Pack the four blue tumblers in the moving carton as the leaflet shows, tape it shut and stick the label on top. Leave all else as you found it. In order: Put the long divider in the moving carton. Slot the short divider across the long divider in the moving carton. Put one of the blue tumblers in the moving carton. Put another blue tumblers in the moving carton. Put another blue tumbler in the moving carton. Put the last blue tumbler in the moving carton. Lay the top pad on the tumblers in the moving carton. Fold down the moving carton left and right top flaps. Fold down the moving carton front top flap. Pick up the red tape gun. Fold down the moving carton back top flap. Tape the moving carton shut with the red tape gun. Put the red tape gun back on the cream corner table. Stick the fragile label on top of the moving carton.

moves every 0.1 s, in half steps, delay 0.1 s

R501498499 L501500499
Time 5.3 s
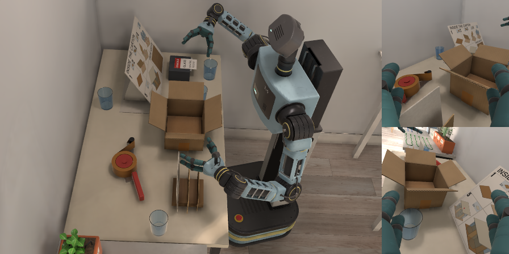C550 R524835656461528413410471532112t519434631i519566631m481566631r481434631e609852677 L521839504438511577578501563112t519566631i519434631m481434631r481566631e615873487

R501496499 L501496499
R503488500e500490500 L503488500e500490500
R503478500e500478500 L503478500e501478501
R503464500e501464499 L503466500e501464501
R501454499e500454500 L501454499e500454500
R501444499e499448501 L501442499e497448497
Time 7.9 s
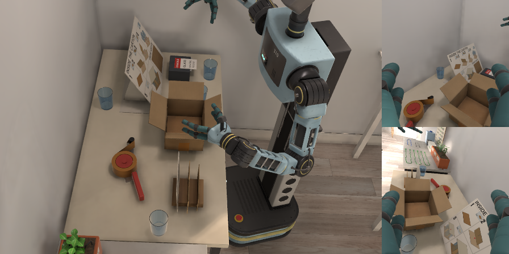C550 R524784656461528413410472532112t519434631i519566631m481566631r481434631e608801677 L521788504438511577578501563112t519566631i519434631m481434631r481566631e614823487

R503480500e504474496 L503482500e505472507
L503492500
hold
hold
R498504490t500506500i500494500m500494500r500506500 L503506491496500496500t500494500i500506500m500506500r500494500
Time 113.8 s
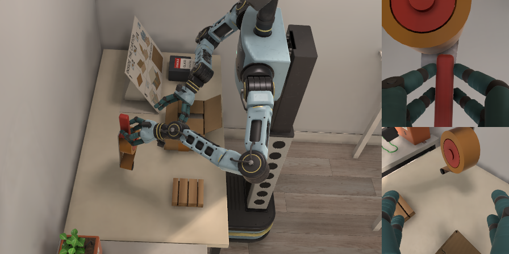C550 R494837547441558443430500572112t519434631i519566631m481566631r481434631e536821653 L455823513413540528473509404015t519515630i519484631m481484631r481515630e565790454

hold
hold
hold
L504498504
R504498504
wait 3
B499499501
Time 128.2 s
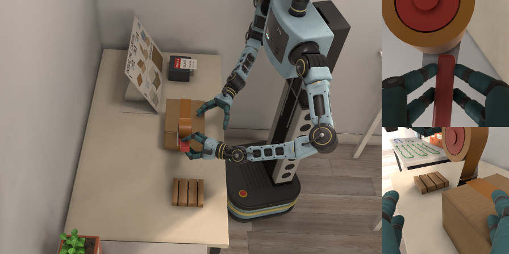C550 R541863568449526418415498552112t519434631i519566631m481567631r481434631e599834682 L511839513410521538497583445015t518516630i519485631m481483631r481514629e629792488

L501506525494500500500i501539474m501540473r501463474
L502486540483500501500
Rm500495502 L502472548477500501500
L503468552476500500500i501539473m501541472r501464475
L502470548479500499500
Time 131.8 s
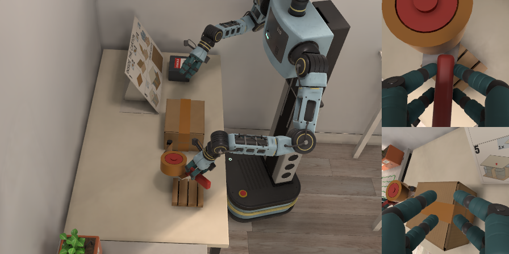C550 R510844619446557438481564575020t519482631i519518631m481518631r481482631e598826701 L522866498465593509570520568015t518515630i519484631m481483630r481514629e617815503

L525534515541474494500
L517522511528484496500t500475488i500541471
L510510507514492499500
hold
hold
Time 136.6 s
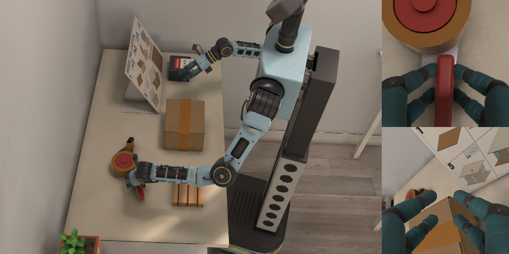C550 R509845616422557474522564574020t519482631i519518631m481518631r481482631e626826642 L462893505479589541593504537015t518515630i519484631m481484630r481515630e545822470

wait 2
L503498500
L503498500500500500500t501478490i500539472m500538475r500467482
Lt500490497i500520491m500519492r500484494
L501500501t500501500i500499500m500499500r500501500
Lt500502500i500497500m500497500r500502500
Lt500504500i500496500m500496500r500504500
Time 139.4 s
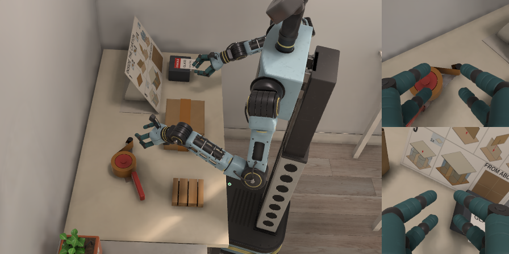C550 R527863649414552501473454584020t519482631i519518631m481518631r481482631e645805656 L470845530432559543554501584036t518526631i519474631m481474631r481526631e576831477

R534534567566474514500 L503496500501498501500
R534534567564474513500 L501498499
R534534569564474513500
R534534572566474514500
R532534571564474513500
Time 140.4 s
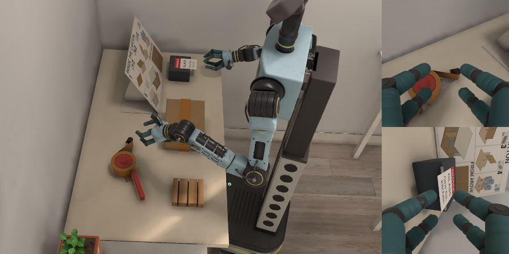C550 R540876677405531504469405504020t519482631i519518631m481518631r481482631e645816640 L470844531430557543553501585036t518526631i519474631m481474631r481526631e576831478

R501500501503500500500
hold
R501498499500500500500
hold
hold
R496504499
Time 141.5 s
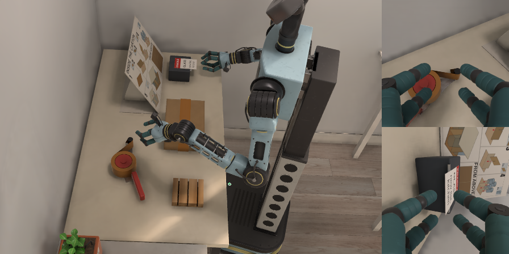C550 R534881678405531504469405502020t519482631i519518631m481518631r481482631e639821641 L470844531430558543553501585036t518526631i519474631m481474631r481526631e576831478

R455510499
R465502500
R480498498
R493498499
hold
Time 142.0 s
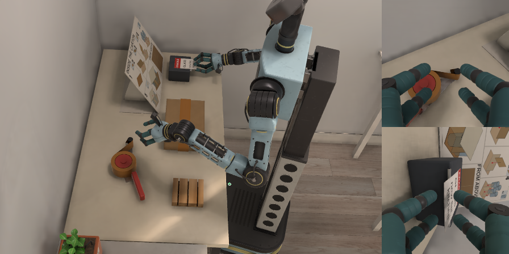C550 R527883678405531504469405502020t519482631i519518631m481518631r481482631e634823642 L470844531430558543553501585036t518526631i519474631m481474631r481526631e576831478

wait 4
R500498497
R498498496
hold
hold
hold
Rt500505500i500495500m500494500r500505500 Lt500496501i500505500m500504501r500494500
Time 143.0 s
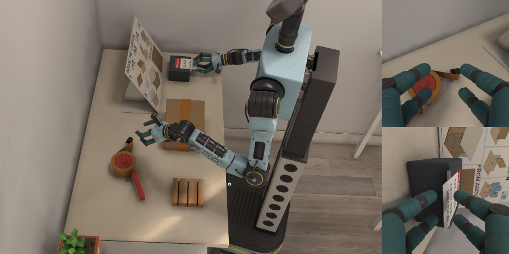C550 R527882677405531504469405502020t519482631i519518631m481518631r481482631e634823642 L470844531430558543553501585036t518526631i519474631m481474631r481526631e576831478

hold
Rt500505500i500495500r500505500 Lt500496500m500504500
Rt500505500i500495500m500494500r500505500 Lt500494500i500505500m500505500r500494500
Rt500505500i500495500m500494500r500505500 Lt500494500i500505500m500506500r500494500
Rt500505500i500495500m500494500r500505500 Lt500495500r500494500
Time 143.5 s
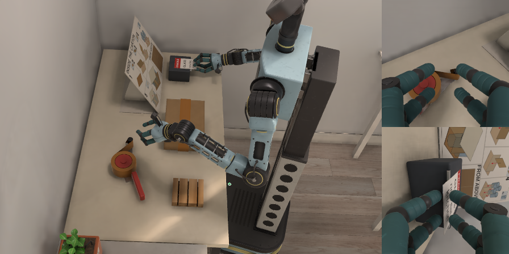C550 R527882677405531504469405502007t519489631i519512631m481511631r481488631e634823642 L470844531430558543553501585024t518520631i519480631m481479631r481519631e576831478

Rt500505500i500495500m500494500r500505500 Lt500494500i500505500m500505500r500494500
Rt500505500i500495500r500505500 Lt500494500i500505500m500505500r500494500
Rt500502499i500496498m500496498r500504498 Lt500494500m500505500r500495500
Rt500506497i500490495m500490495r500510495 Li500505500m500505500
R501500499t500509495i500484492m500484491r500515492 Li500505500m500505500
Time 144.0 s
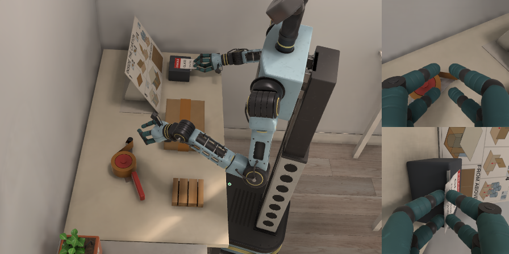C550 R527882677405531504469405502000t519493631i519508631m481507632r481493631e634823642 L470844531430557543553501585008t518511631i519487631m481487631r481511631e576831478

Rt500510495i500485492m500484491r500515492 Lt500496498i500505498m500505498r500494498
Rt500509495 L504500501500502500500t500499500i500501500m500502500r500499500
L512500508500508500500i500501500
R504496498 L522500520500518500500i500500501
R508488500r500513493 L537502537501532501500
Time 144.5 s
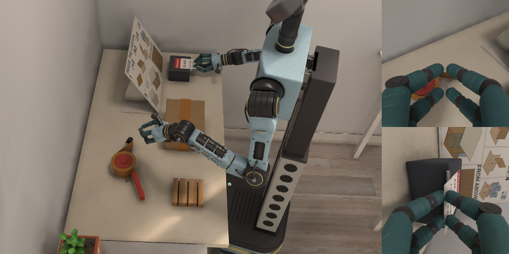C550 R526882677405531504469405502000t519494630i519506630m481506631r481494630e634823642 L471844532432558546557501582003t518509631i519490631m481490631r481509631e576831476

R514476499i500487493 L553504555501546501500
R523460499 L566506567501556499500
R528444499 L572506575501564499500
R527428495 L574506579501568499500
R519422482496498502500 L571508579500568500500
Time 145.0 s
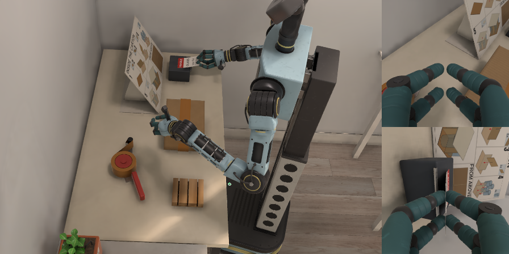C550 R531873677405531505469405502000t519495630i519506630m481506630r481494630e642817645 L485846548457557570585500552003t518509631i519491631m481490631r481509631e571827467

R503432456492498503500 L568508574500564500500
R486448430485496505500 L560506564501556499500
R472460403479496505500 L546504548501542499500
R465466388475496504500 L529502530501528499500
R463468378476496502500 L516500515
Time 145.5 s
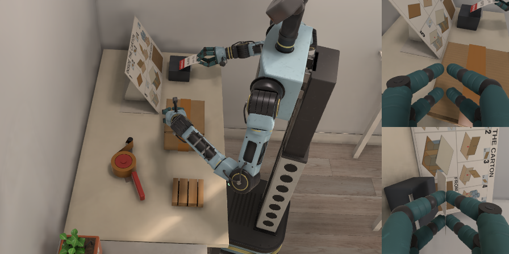C550 R527861661404530499471405513000t519495630i519506630m481506630r481494630e647811647 L498847561486558581599500517003t518509631i519491631m481490631r481509631e562825466

R464466377476494502500
R473466377479494499500
R480464375481492496500
R487462376486492495500
R492458376490490493500e478500521
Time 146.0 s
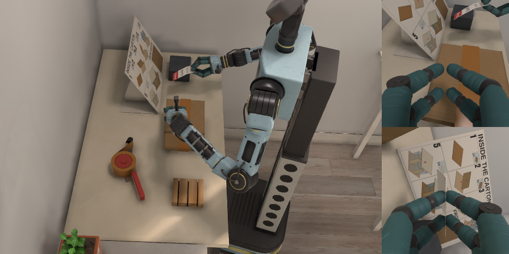C550 R520854633405530491469409526000t519495630i519506630m481506630r481494630e644813648 L499847562488557581599500515003t518509631i519491631m481490631r481509631e562825466

R498458376494490492500e473500524
R502458374498492490500e465508520
R502462374504494490500
R501470373512496490500
R495480370522498488500
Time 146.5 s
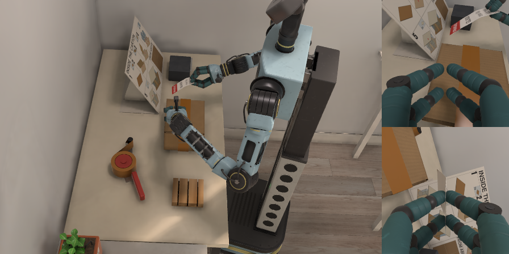C550 R519846605408537487461411524000t519495630i519506630m481506630r481494630e637817648 L499847562488557581599500515003t518509631i519491631m481490631r481509631e562825466

R492488370531502488500
R490494376535504489500
R489496391534506490500
R491496418525504493500
R495496446517502497500e470520445
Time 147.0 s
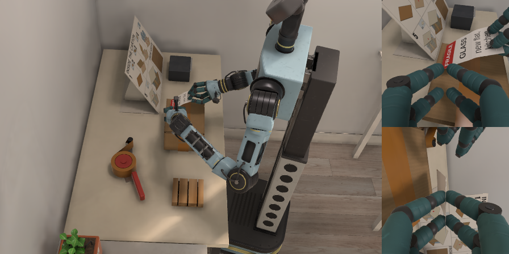C550 R516845580411546501454411505000t519495630i519506630m481506630r481494630e627831624 L499847562488557581599500515003t518509631i519491631m481490631r481509631e562825466

R499498475
hold
hold
hold
R503500500500500500500
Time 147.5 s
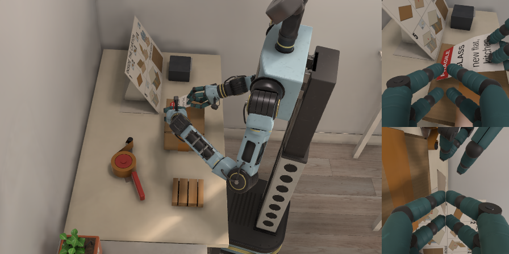C550 R516844577412546502454411501000t519495630i519506630m481506630r481494630e624832621 L499847562488557581599500515003t518509631i519491631m481490631r481509631e562825466

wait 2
Rt500507497i500486492m500485492r500512494
hold
R503500503 L503498503
L504500504
R503500503
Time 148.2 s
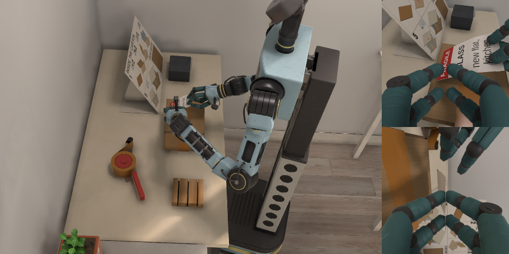C550 R516845577412547503453412501000t519495630i519506630m481506630r481494630e624832621 L499847562488557581599500515003t518509631i519491631m481490631r481509631e562825467

R503500503
hold
L501498501
hold
R506506500
R510518498
R518534498
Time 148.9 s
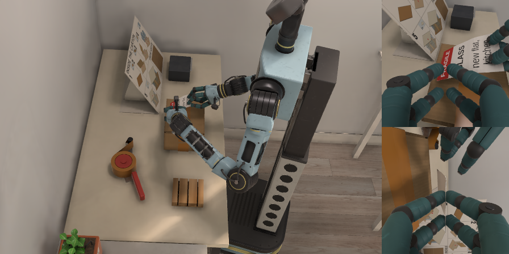C550 R517845577412547503453412501000t519495630i519506630m481506630r481494630e625832622 L499847562488557581599500515003t518509631i519491631m481490631r481509631e561825467

R524548498
R527552498 L505502510
R524550498 L505508521
R520542499 L509520544
R516534501 L511530565
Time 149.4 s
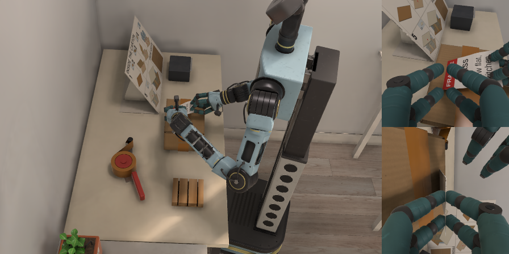C550 R521856576411546503454411501000t519495630i519506630m481506630r481494630e630831623 L499848565488557581599500515003t518509631i519491631m481490631r481509631e561827469

R513524501 L514540573
L512544566
L509546546
L507546525
L503540508
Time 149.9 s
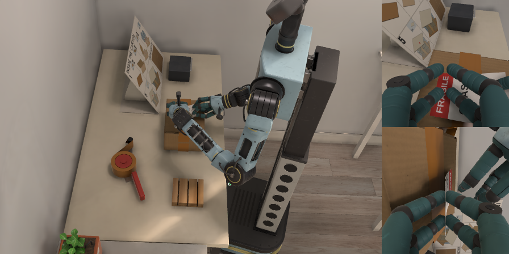C550 R523860576412546503454411501000t519495630i519506630m481506630r481494630e631830623 L501857577488557581599500515003t518509631i519491631m481490631r481509631e561830478

L503534500
L501524499
hold
hold
Lr500501500
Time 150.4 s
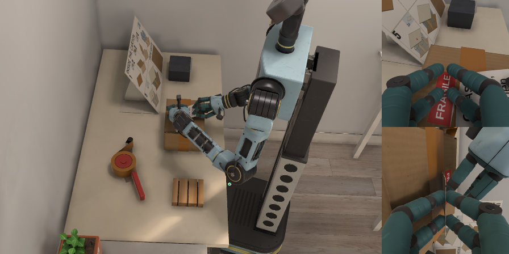C550 R523860576412547503453411501000t519495630i519506630m481506630r481494630e631830623 L501862579488557581599500515003t518509631i519491631m481490631r481509631e561831479

hold
Rt500506497i500488494r500511495
Rt500503499i500494498m500493497r500505498
Rt500499500i500501500m500501500r500499500
Rt500497500i500503500m500503500r500497500
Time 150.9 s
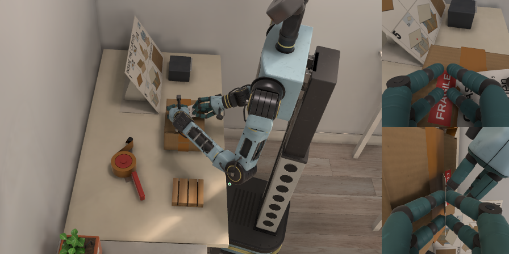C550 R523860576412547503453411501000t519494630i519506630m481506631r481494630e631830623 L501862579488557581599500515003t518509631i519491631m481491631r481510631e561831479

Rt500495500i500505500m500505500r500495500
Rt500487500i500512500m500513500r500487500
Rt500486500r500486500 Lm500499501
Rt500487500r500486500 Lr500501501
Rt500491500r500490500
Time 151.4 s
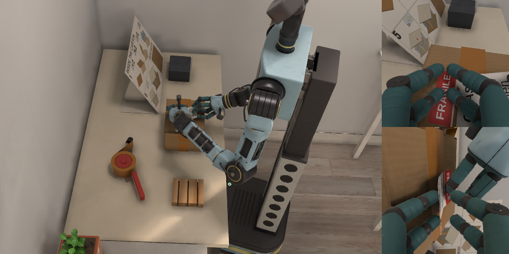C550 R523860576411546503454411501020t519481630i519517630m481518631r481481630e631830623 L501862579488557581599500515003t518509631i519491631m481491631r481509631e561831479

Rt500493500r500492500
Rt500504500i500493499m500492498r500508499
Rt500516496i500480493m500479492r500524493 Lr500501501
Rt500526491i500468483m500467482r500537483
Rt500524489i500469480m500469480r500535480 Lm500499501
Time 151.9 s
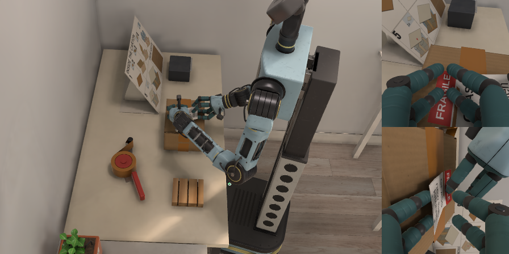C550 R523860576411546503454411501009t519484629i519508628m481508627r481486629e631830623 L501862579488557581599500515003t518509631i519491631m481491631r481509631e561831479

Rt500511495i500486492m500485492r500519490
Rt500505499i500494499m500492498r500512496
Rt500501501i500500501m500498501r500506499
Rt500498502i500503503m500501502r500502501 Lm500498501
Rt500497502i500505503m500503502r500499501
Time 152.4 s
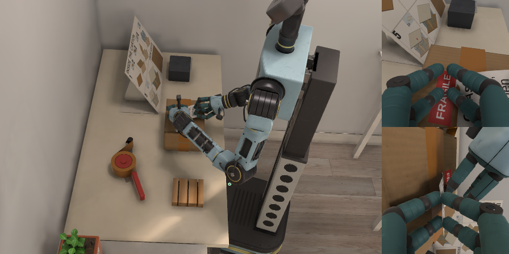C550 R523860576412547503453411501000t519489628i519502626m481503626r481491628e631830623 L501862578488557581599500515003t518509631i519491631m481491631r481509631e561831479

R503498500t500496502i500506503m500505502r500497501 L503512500
R504500501t500495502i500507503r500496501
R504500501i500506502m500506502
Ri500505501m500505502r500497500
R504500501i500504501m500505502r500498500
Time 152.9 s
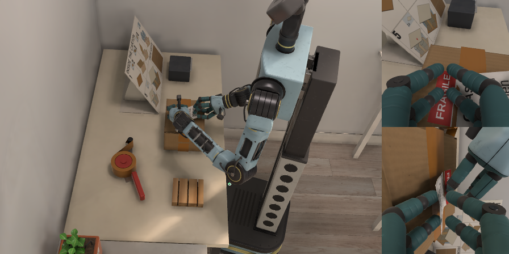C550 R524860576411546502454411501010t519484631i519510630m481509629r481486631e631830623 L501862579488557581599500515003t518509631i519491631m481491631r481509631e561831479

R506500500t500499500 Lr500502501
R508500500
R510498501
R511498500i500501501
R513498501r500500499
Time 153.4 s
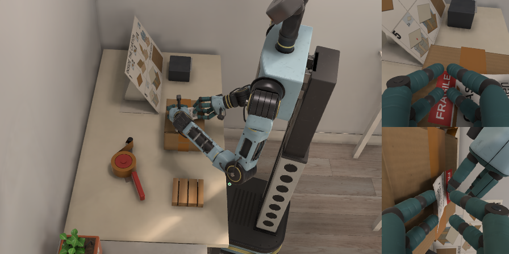C550 R524860576411546503454411501015t519481631i519513630m481513630r481483631e632830623 L501862578488557581599500515003t518509631i519491631m481491631r481509631e561831479

R513498501i500501500m500501500
R514498499r500501500
R514498499
R514498499 Lm500497502
R516496501t500501499r500502499
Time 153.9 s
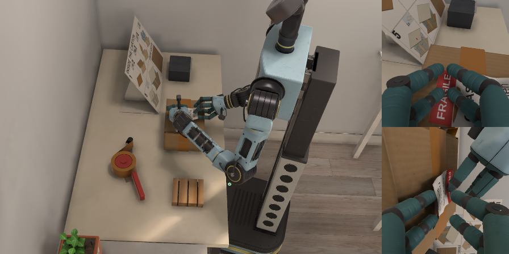C550 R525860576411546503454411501017t519481631i519514631m481513630r481481632e633829624 L501862578488557581599500515003t518509631i519491631m481492631r481510631e561831479

R517496499 L503512500499500501500m500496502
Ri500504501m500505501r500501499
R506500500t500498501i500506501m500507501r500497500 Lm500495501
R500502500r500497500 Lr500501500
R500502500
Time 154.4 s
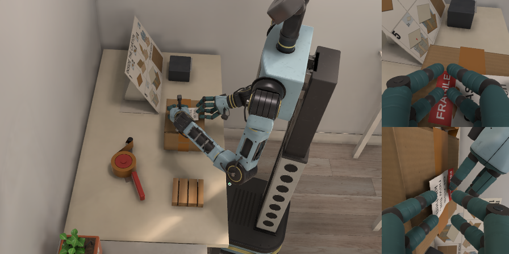C550 R528859576411546503454411501018t519482631i519516631m481517631r481482631e635828624 L502862579487557581599501515003t518509631i519491631m481491631r481509631e562831479

R501500501t500499500i500502500
R503500500 Lr500501501
Lm500496502
hold
hold
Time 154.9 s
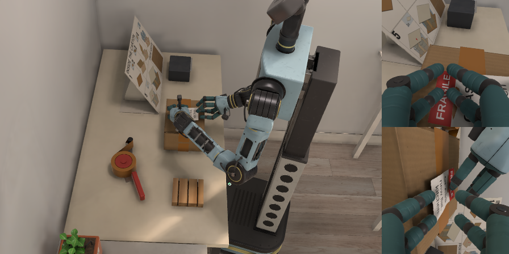C550 R529859576411546503454411501024t519480631i519520631m481520631r481480631e635828624 L502862579487557581599501515003t518509631i519491631m481490631r481509631e562831479

hold
Lr500502501
R496502502
R494502500
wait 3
R507500501 L499510499
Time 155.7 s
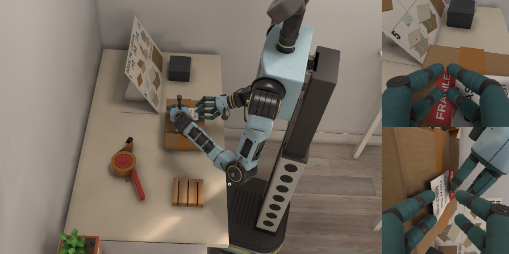C550 R528860576411546503454411501024t519480631i519520631m481520631r481480631e635828624 L502862579487557581599500515003t518509631i519491631m481491631r481509631e562831479

R518498501
R534494502
R546486507e529478524 L500508500r500502501
R545480522 L506508500m500495502
R536476541 L514508499
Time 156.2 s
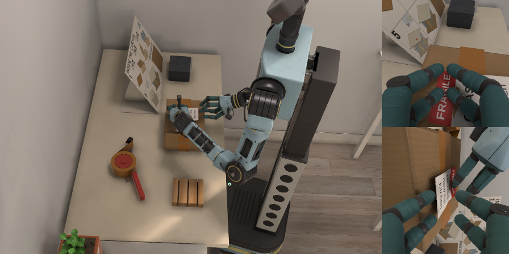C550 R535858577412547502453412501024t519480631i519520631m481520631r481480631e640825628 L502862579488557581599500515003t518509631i519491631m481491631r481509631e562831479

R526476554 L523508499
R518476560500500500500 L528508499
R513480550 L534510499m500501500r500501500
R509486538 L537510499m500505499r500499500
R505492521 L537510499m500510498r500499499
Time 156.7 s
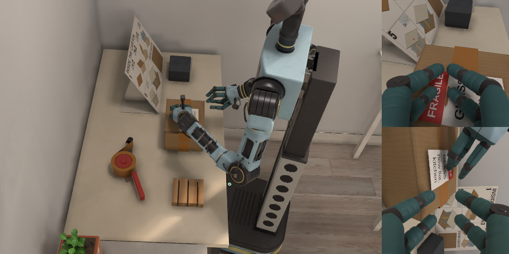C550 R540853587412547502453412501024t519480631i519520631m481520631r481480631e644819638 L506862578487557581599502515003t518509631i519491631m481480634r481511632e565831478

L537510499m500513497
L537510499m500514496
R500500500 L537510499m500514496
L537510501m500512496r500506503
L538510500m500511496r500508504
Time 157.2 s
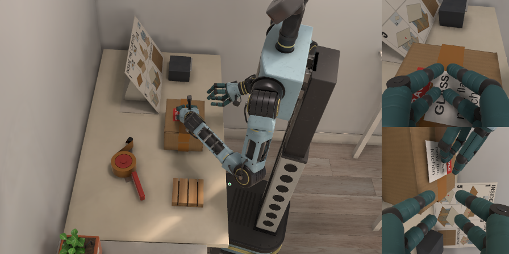C550 R540852590412547502453412501024t519480631i519520631m481520631r481480631e644817640 L512862578487557581599502515003t518509631i519491631m481487632r481504628e570830475

L538510500m500512496r500509504
L537510499m500511496r500508503
L533508500
L527508500m500501499r500508503
Lm500498500r500509503
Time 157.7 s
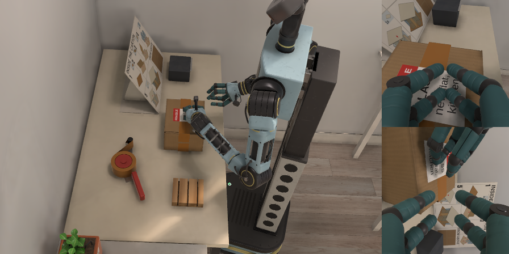C550 R540852590412547502453412501024t519480631i519520631m481520631r481480631e645817640 L519862578487557581599501515003t518509631i519491631m481494630r481507630e575830474

L511508500m500497501
Lm500498501r500510504
L504506498
L504496496m500499501
L503484491r500510503
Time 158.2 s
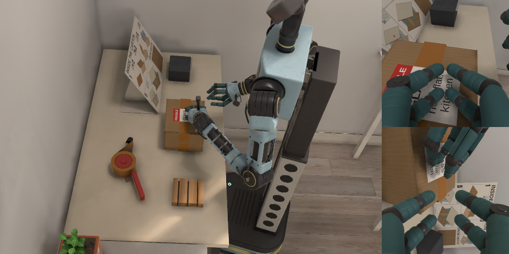C550 R540852590412547502453412501024t519480631i519520631m481520631r481480631e645817640 L521862578487557581599501515003t518509631i519491631m481491631r481508631e576829473

L501472490r500509503
L501466490r500499500
L501474493r500494498
Lm500501499
Lr500495498
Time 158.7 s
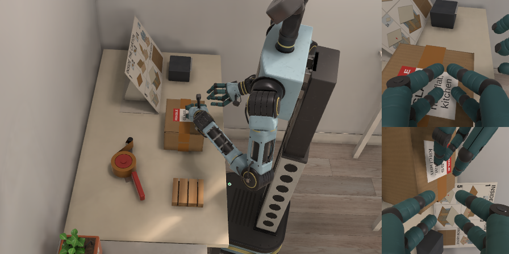C550 R540852590412547502453412501024t519480631i519520631m481520631r481480631e645817640 L522857576488557581599500515003t518509631i519491631m481490632r481513633e576829472

hold
hold
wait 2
R503498500 L500502497
hold
hold
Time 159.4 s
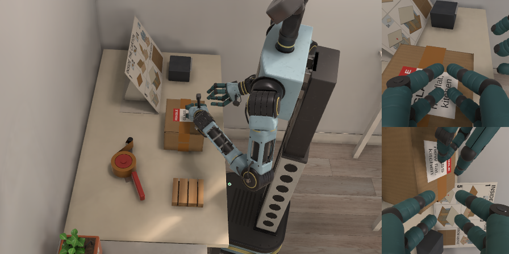C550 R540852590412547502453412501024t519480631i519520631m481520631r481480631e645817640 L522857576488557581599500515003t518509631i519491631m481491631r481510631e576829472

R501500499 L500500500
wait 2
R492498503493502499500t500489500i500511500m500511500r500488500 L495496487499500499500t500512500i500488500m500488500r500511500
R478496509484506496500t500477500i500523500m500523500r500477500 L490494472t500524500i500476500m500476500r500523500
R457492520469514496500 L478488444496498496500t500532500i500468500m500468500r500532500
R436486528454520493500 L467482421494496495500m500475500e493474452
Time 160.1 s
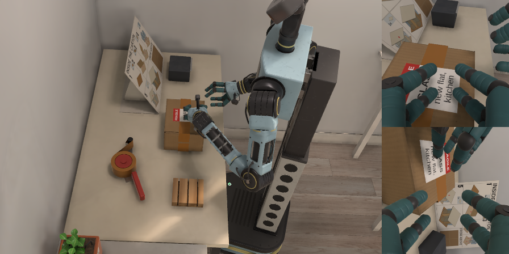C550 R538852591412548501452412508052t519465632i519533632m481533632r481467632e644818640 L520856573488558581599500515032t518525632i519477632m481477631r481523632e575828470

R424482535443524491500 L459472400497488492500
R418478541439524490500 L458464390500478492500
R421476544436524487500e440520521 L456460386504468493500
R428474545436524484500 L456458386504464498500
R438476546434524483500 L453464391503466506500
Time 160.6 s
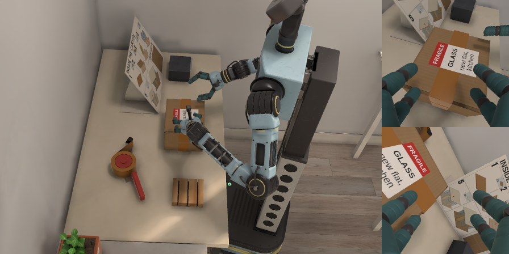C550 R519847601416554493452433557069t519457631i519543631m481543631r481458631e631823643 L509848547478559578595494532070t518543631i519457631m481458631r481543631e579817454

R448480547434524483500 L454472403499470510500
R459486547434526483500 L463480425498478511500
R468490547437526483500 L474488449497484509500
R476496546439524484500 L486494474
R480496542443522485500
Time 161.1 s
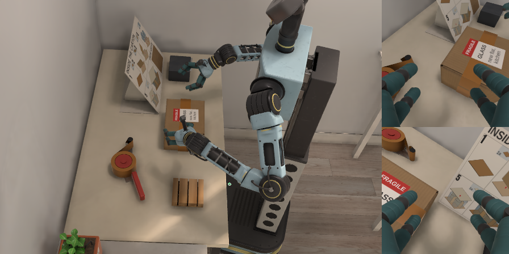C550 R510844611421558480461477589070t519457631i519543631m481543631r481457631e625824647 L501844532463558573589499546070t518543631i519457631m481457631r481543631e586812450

R487498534456516489500
R492498523471512493500e496494513
R498500511484506496500e497496509
Re499498504
hold
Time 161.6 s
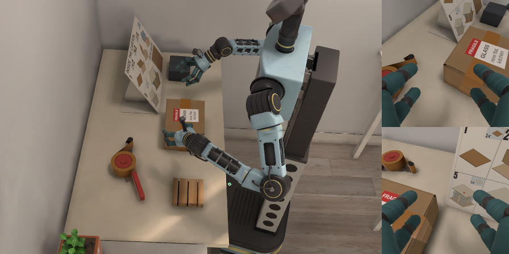C550 R508844616422557474468500595070t519457631i519543631m481543631r481457631e624823649 L501844532462558572588500547070t518543631i519457631m481457631r481543631e586812450

R501498499
hold
hold
hold
hold
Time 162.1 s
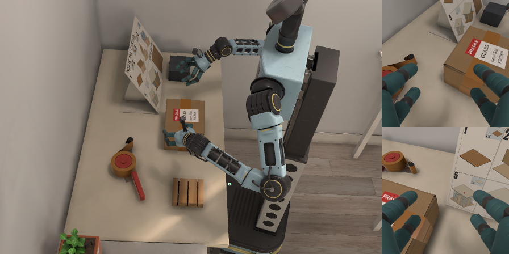C550 R508844616422557474468500595070t519457631i519543631m481543631r481457631e624823649 L501844532462558572588500547070t518543631i519457631m481457631r481543631e586812450

hold
hold
hold
hold
hold
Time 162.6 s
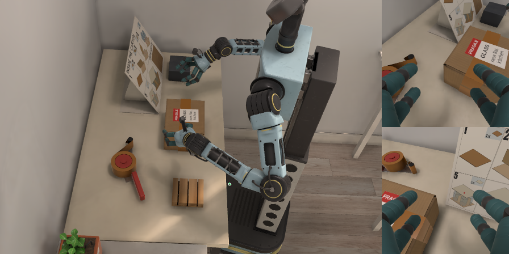C550 R508844616422557474468500595070t519457631i519543631m481543631r481457631e624823649 L501844532462558572588500547070t518543631i519457631m481457631r481543631e586812450

done
